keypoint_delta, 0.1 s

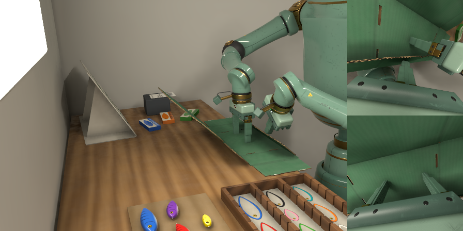R 210 451 1233, -1 100 0, -24 0 97, 90. L 287 414 1160, -13 81 57, -20 -59 78, 0. Base. Camera 466, -2 28 96, 100 7 0

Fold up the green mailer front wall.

R502509500502502499499500507 L503498500498501498498501498 B500500500
